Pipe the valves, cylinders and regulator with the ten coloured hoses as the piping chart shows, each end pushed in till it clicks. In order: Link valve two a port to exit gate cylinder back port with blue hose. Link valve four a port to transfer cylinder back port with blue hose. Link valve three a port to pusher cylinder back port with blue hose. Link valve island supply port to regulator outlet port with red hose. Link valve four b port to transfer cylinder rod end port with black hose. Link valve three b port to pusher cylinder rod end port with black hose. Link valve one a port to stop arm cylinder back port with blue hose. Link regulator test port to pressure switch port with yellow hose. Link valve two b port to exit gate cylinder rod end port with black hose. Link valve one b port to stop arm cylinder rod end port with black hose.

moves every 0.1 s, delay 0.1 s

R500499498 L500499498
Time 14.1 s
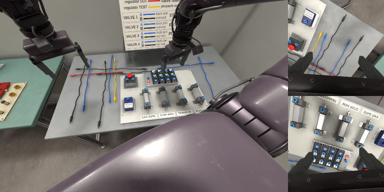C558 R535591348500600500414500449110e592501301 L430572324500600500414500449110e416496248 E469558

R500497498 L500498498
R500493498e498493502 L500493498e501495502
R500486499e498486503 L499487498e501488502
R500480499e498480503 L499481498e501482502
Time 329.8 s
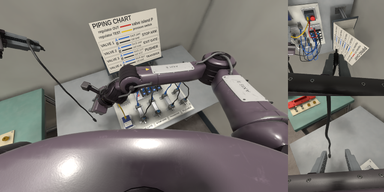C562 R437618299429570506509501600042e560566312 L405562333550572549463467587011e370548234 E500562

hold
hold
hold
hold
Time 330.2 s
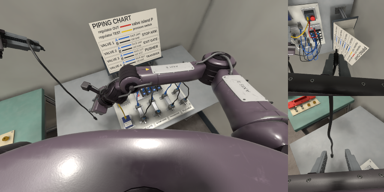C562 R437618299429570506509501600042e560566312 L405562333550572549463467587011e370548234 E500562

hold
hold
hold
hold
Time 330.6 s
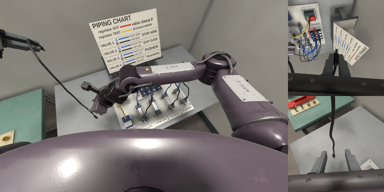C562 R437618299429570506509501600042e560566312 L405562333550572549463467587011e370548234 E500562

hold
hold
hold
hold
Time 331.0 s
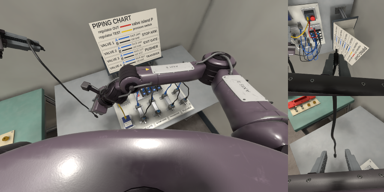C562 R437618299429570506509501600042e560566312 L405562333550572549463467587011e370548234 E500562

hold
hold
hold
hold
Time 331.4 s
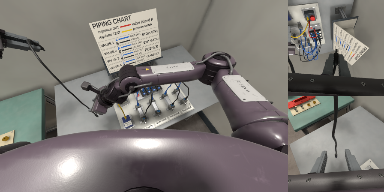C562 R437618299429570506509501600042e560566312 L405562333550572549463467587011e370548234 E500562

hold
R500509498500502499500
R499521497499504499500
R497532495499506499500
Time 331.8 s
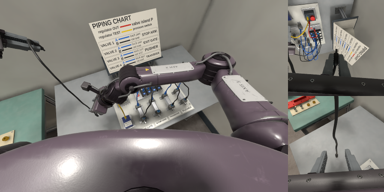C562 R436618299429570506509501600042e560567311 L405562333550572549463467587011e370548234 E500562

R496540494499508498500
R496545494498509498500
R497545493498509498500
R498544494499509498500
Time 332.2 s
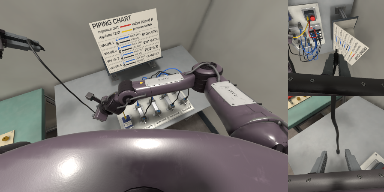C562 R434637297432572513521503598042e555576308 L405562333550572549463467587011e370548234 E500562

R497541494499508498500
R498532495499506499500
R499521496499504500500
R500510498500502500500
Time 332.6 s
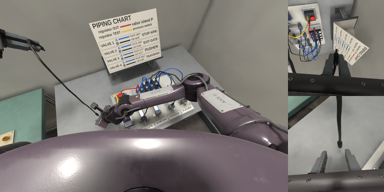C562 R433654295436575519533504594042e550584304 L405562333550572549463467587011e370548234 E500562

hold
hold
hold
hold
R502498499
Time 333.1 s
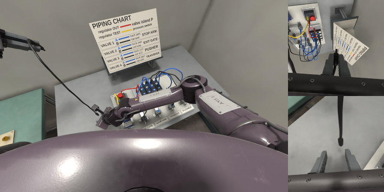C562 R432657295437575520534504594042e549586303 L405562333550572549463467587011e370548234 E500562

R502498500
hold
hold
hold
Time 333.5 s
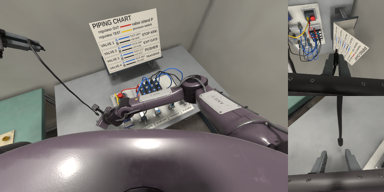C562 R433657295437575520534504594042e550585303 L405562333550572549463467587011e370548234 E500562

hold
hold
hold
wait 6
R495498508
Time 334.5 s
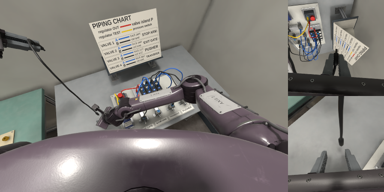C562 R433657295437575520534504594042e550585303 L405562333550572549463467587011e370548234 E500562

R488498516500500500490
R484499515
R483500509 L501500499
R490500503
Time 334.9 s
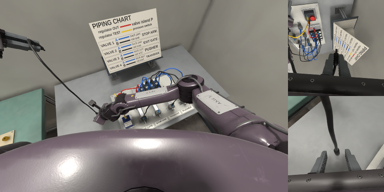C562 R427657301437575520534504594035e546585303 L405562333550572549463467587011e370548234 E500562

hold
hold
R502499499500500500468
hold
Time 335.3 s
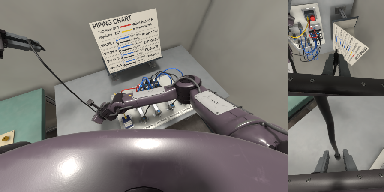C562 R425657301437575520534504594025e543585303 L405562333550572549463467587011e370548234 E500562

hold
hold
hold
hold
hold
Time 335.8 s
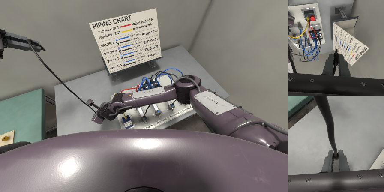C562 R425657301437575520534504594011e543585302 L405562333550572549463467587011e370548234 E500562

hold
hold
hold
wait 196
R506488500500501499500 L508505500499501500500
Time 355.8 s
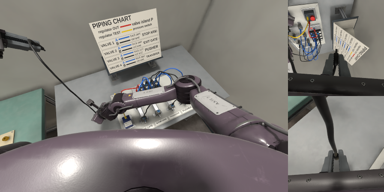C562 R425657301437575520534504594011e543585302 L405562333550572549463467587011e370548234 E500562

R512474500 L516512503498503500500
R517462501499502498500 L523518505498504500500
R520454501498503496500 L527521506498504500500
R521450501498503496500 L529524507497504500500
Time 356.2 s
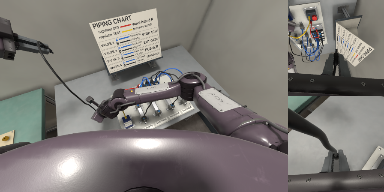C562 R430647302438576520536504593011e547582305 L411567335552573545466469589011e370547236 E500562

R521450501499502496500 L530525507497504499500
R522450501499502496500 L530526507497504499500
R524451501498503496500 L530526507497504500500
R530454503498503495500e505468510 L531527507497505500500
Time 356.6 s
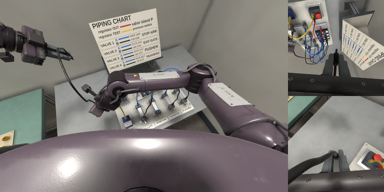C562 R438626303443580521539504592011e551574309 L423579339555574538471474592011e370546241 E500562

R537460504498503495500e514453512 L532527507497505500500
R544469505498503495500e527444511 L531526507497505499500
R551479506498504494500e536447506 L531525507497504499500e505497524
R554487507497504494500e542458498 L531526507497504500500e505496527
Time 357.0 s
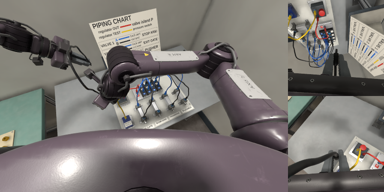C562 R454609305450584521544504590011e558556313 L436591342558576530479479595011e371546251 E500562

R556494507497503495500e547466493 L531525508498504500500e507498528
R556498508498503495500e549478488 L530527507497505500500
R555498508498503495500 L530526507497505500500
R556499508497503495500 L530526507497504500500
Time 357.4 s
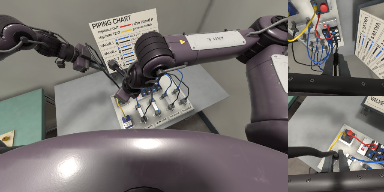C562 R477605309457588521549503587011e578541311 L449602346560577522485484598011e374545263 E500562

R556498508498503495500 L530526507497504499500e514502532
R556499507498503495500e545488473 L530526507497505499500
R556499507498503495500e543488469 L530525507498505500500
R555500507498503496500e541497466 L530526507497504500500
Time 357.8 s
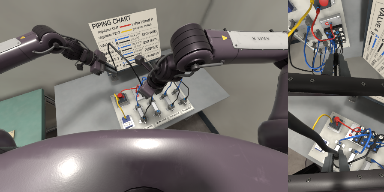C562 R500605313464591520553502585011e598539300 L462615350562577514492489599011e380547276 E500562

R553503507499503497500 L530526508497504500500
R544517504502503501500 L530526508497504500500
R531533500505502506500 L530526507497504500500
R515544495508501510500 L530526507498505499500
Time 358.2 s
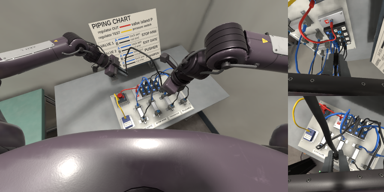C562 R522608316468592521557501582011e616541284 L475627354563577505499494600011e390551289 E500562

R503549492509501513500 L529526507498505499500
R497550491510500515500 L526528506497504500500
R497549493510500514500 L524528506497503500500
R497550494509501510500 L518528505498502500500
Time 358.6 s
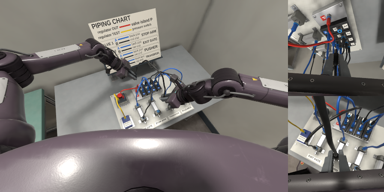C562 R525629313452582532557501582011e627554265 L487639358564577497506499600011e403557300 E500562

R495550494506501507500 L511527503499502500500
R494544495503500504500 L504524501
R494535497 L500521499
R495526498 L498518499
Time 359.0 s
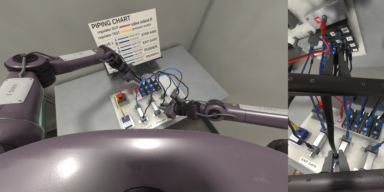C562 R524650311444573539558501582011e626563262 L493651360564577493509501600011e412564304 E500562

R497520498 L499514498
R498511499 L500507498
R499503499
L499499499
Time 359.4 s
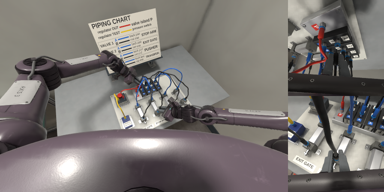C562 R523659311444573539557500582011e624568265 L493658359564577493509501600011e415567304 E500562

hold
hold
hold
L498499499
R498500499 L497499499
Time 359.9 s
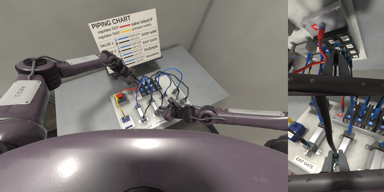C562 R523659311444573539557501582011e624568265 L493658360564577494509501600011e415567304 E500562

L497499499
hold
R499499499
hold
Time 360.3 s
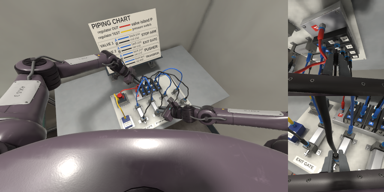C562 R523659311444573539557501582011e624568265 L492658360564577494509501600011e415567304 E500562

R499500499 L499500499
R499503499 L500504499
R499506499 L500508499
R499507499 L500508499
R499506499 L500506499
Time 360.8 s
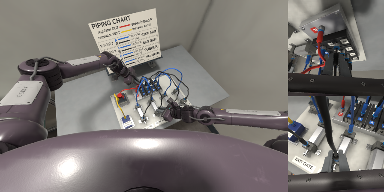C562 R522661311444573539557501582011e623569266 L492660360564577494509501600011e416568304 E500562

R499505498 L500505498
R500505498 L499505499
L499505499
R500504498
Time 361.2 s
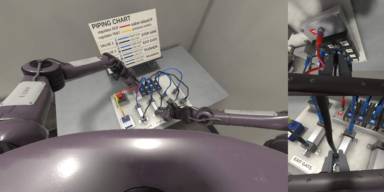C562 R522663312443572540558500582011e623570267 L493662361564576494509501600011e417569305 E500562

hold
hold
hold
L499504499
L499507499
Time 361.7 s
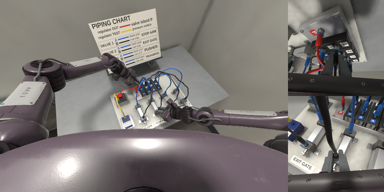C562 R522663312443572539558500582011e623570267 L493662360564576493509501600011e417570305 E500562

L499509499
L499510499
R500504498 L499512499
R500507498 L499513498
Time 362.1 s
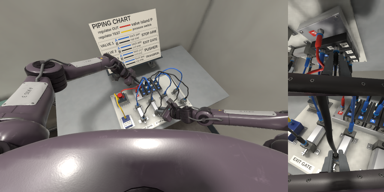C562 R522664312444572540558500582011e623570267 L493663361565576493509501600011e418570306 E500562

R500509498
R500510499 L499508499
R500512499499500499500 L499505499
R500512499e496504507 L499501498e500495501
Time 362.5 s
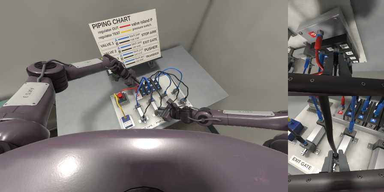C562 R522665313443572540558500582011e622571268 L493664361565576494509500600011e419571306 E500562

R500510498
L499500498500500501500
R500505498
R500501498
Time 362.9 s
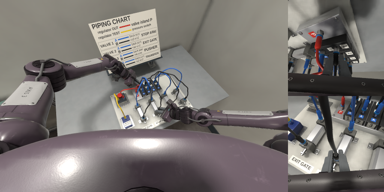C562 R522665312443572540558500582011e622571268 L493664361564577494509500600011e418570306 E500562

hold
R500500498
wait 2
R500499498 L499499499
R500497498 L499498499
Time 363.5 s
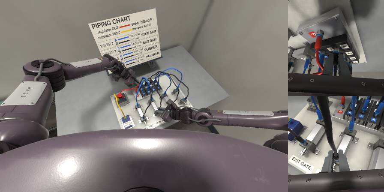C562 R522665311443572540558500582011e622571267 L493664360564577494509500600011e417569305 E500562

hold
hold
R500498498
R500499498 L499499499
hold
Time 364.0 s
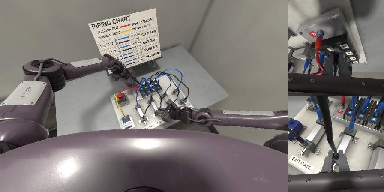C562 R522665311444573539558500582011e622571267 L493664360564577494509501600011e417569304 E500562

hold
R500499498500500500513 L499499499500500500513
hold
hold
hold
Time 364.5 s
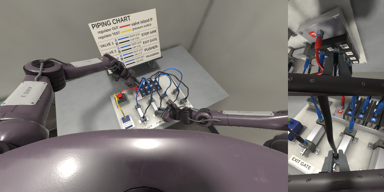C562 R522665311444572540558500582011e622571267 L493664360564577493509501600011e418569305 E500562

hold
L499500498
R503494497 L496495498
R510485492 L489487499
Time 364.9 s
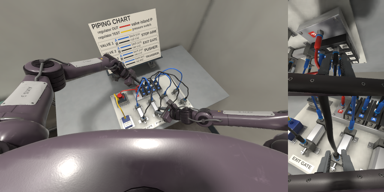C562 R523665311444573540558500582024e622571267 L492664360564577494509501600024e418569305 E500562

R518475486 L482478500
R525466483 L476471500
R528459487 L472467500
R529456496 L469467498
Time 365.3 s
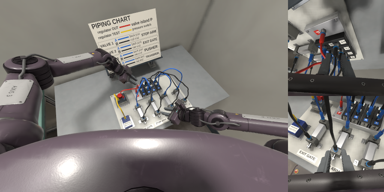C562 R532653305444573540558500582024e628561256 L484653361564577494509501600024e410564303 E500562

R529456506 L467468496
R527457514 L466470495
R527456517 L466471493
R527456518 L465472491
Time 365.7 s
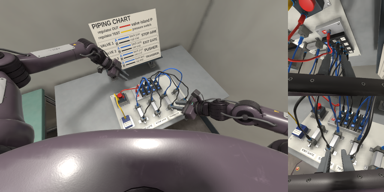C562 R543636308444572540558500582024e631548237 L472641360564577494509500600024e399556298 E500562

R527456517e497498478 L466473489
R527457517e498501484 L467475489e483483485
R523462514 L472479490
R517472510 L479483493
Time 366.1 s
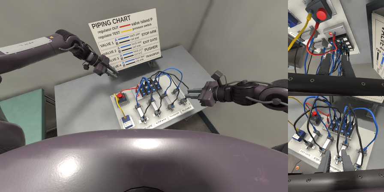C562 R557614317444573540558500582024e630545225 L455628355564577494509500600024e390548290 E500562

R510483507 L487490495
R504493503
L499499498
hold
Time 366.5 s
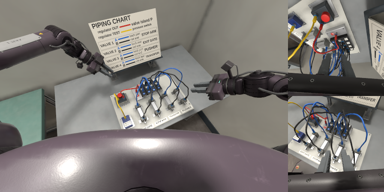C562 R560608320444573540558500582024e630544224 L451625354564577494509501600024e387546287 E500562

hold
hold
hold
hold
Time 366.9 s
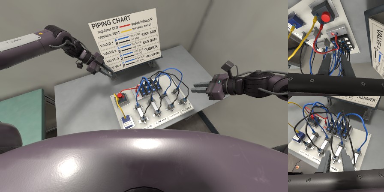C562 R560608320444573540558500582024e630544224 L451624354564577494509501600024e387546287 E500562

R500500499
hold
hold
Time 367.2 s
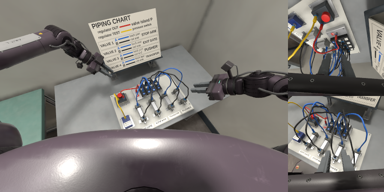C562 R560609320444573540558500582024e630544224 L451624354564577494509501600024e387546287 E500562

hold
hold
hold
hold
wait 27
done
